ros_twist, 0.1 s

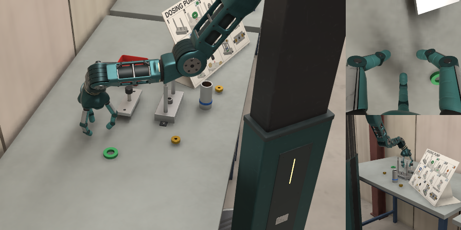R 277 443 31, 0 0 -100, -100 -8 0, 59, tips 0 -37 153, 33 19 153, -33 19 153. Base. Camera -975 787 1075, 71 -35 -62, -44 -90 1

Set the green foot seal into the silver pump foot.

twist: {linear: {x: -0.003, y: 0.002, z: 0.010}, angular: {x: 0.00, y: 0.00, z: 0.00}}
gripper: {position: 0.059}
thumb: {thumb_x: 0.000, thumb_y: 0.000, thumb_z: 0.000}
index: {index_x: 0.000, index_y: 0.000, index_z: 0.000}
middle: {middle_x: 0.000, middle_y: 0.000, middle_z: 0.000}
cmd_vel: {linear: {x: 0.000, y: 0.000}, angular: {z: 0.00}}
